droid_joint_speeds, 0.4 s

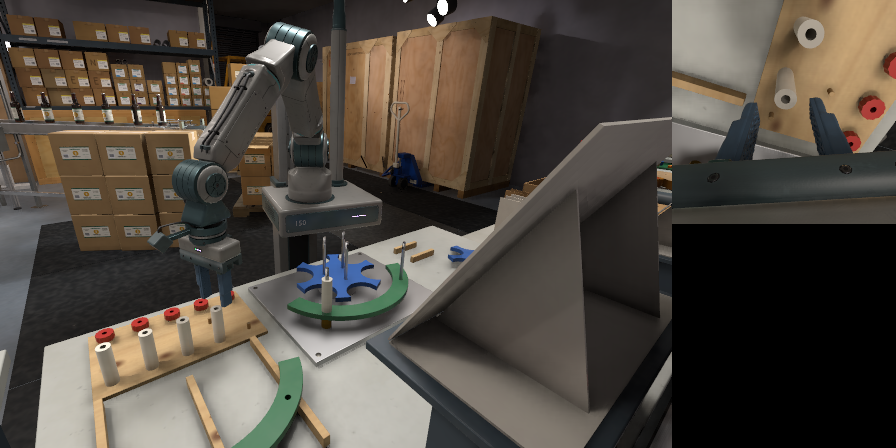R joints 23 45 -21 94 21 45 -2, 499 -335 105, 0 0 -100, -78 -62 0, 44. Torso joints 562. Base. Camera 1098 -338 470, -86 36 -36, 38 93 2

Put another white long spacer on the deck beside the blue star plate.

[0.02, 0.03, 0.01, -0.01, 0.01, -0.01, -0.01, 0.60, 0.000, 0.000, 0.000, 0.000]
